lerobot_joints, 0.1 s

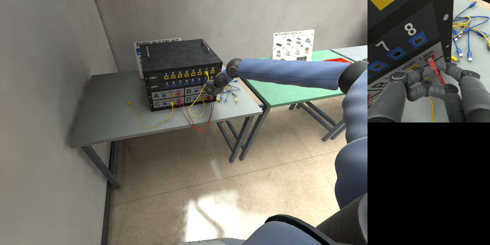R joints 83 55 -98 96 -42 -33 -116, 970 -410 936, 67 -6 -74, -45 -82 -34, 0, tips 0 -1 170, 15 25 177, -15 -24 120. Torso joints 758. Base. Head -14 46. Camera 135 -27 1574, 67 -16 -73, -24 -97 0
{"j1.pos": 83.2, "j2.pos": 55.0, "j3.pos": -98.2, "j4.pos": 95.6, "j5.pos": -42.3, "j6.pos": -33.3, "j7.pos": -116.2, "grip.pos": 0, "thumb_x.pos": 0.0, "thumb_y.pos": -0.9, "thumb_z.pos": 169.6, "index_x.pos": 15.2, "index_y.pos": 25.1, "index_z.pos": 176.7, "middle_x.pos": -15.2, "middle_y.pos": -24.1, "middle_z.pos": 119.8, "t1.pos": 757.6, "forward.pos": 0.0, "left.pos": 0.0, "turn_left.pos": 0.0, "pan.pos": -13.7, "tilt.pos": 46.2}

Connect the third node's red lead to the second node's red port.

{"j1.pos": 83.4, "j2.pos": 54.2, "j3.pos": -98.5, "j4.pos": 95.2, "j5.pos": -43.3, "j6.pos": -34.7, "j7.pos": -116.5, "grip.pos": 0, "thumb_x.pos": 0.0, "thumb_y.pos": 15.8, "thumb_z.pos": 158.6, "index_x.pos": 15.2, "index_y.pos": 0.6, "index_z.pos": 167.5, "middle_x.pos": -15.2, "middle_y.pos": -25.2, "middle_z.pos": 118.7, "t1.pos": 757.6, "forward.pos": 0.1, "left.pos": 0.1, "turn_left.pos": 0.0, "pan.pos": -13.6, "tilt.pos": 46.2}
